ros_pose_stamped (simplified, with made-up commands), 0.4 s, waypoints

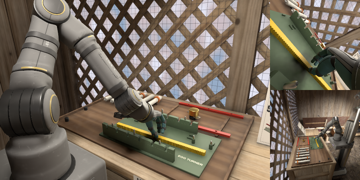R 430 -97 905, 17 -16 -97, 99 1 17, 15, tips 11 25 104, 18 52 105, 3 53 105. Base. Camera -118 -438 1300, 74 59 -34, 61 -79 -4
pose: {position: {x: 0.4300, y: -0.0974, z: 0.9049}, orientation: {x: 0.705, y: 0.700, z: 0.004, w: 0.118}}
gripper: {position: 0.0155}
thumb: {thumb_x: 0.0108, thumb_y: 0.0248, thumb_z: 0.1043}
index: {index_x: 0.0176, index_y: 0.0524, index_z: 0.1052}
middle: {middle_x: 0.0031, middle_y: 0.0535, middle_z: 0.1051}
base: {forward: 0.0000, left: 0.0000, turn_left: 0.000}

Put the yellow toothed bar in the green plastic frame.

pose: {position: {x: 0.4495, y: -0.0873, z: 0.9191}, orientation: {x: 0.689, y: 0.694, z: 0.151, w: 0.145}}
gripper: {position: 0.0257}
thumb: {thumb_x: 0.0120, thumb_y: 0.0199, thumb_z: 0.1043}
index: {index_x: 0.0176, index_y: 0.0586, index_z: 0.1051}
middle: {middle_x: 0.0031, middle_y: 0.0584, middle_z: 0.1051}
base: {forward: 0.0000, left: 0.0001, turn_left: 0.000}
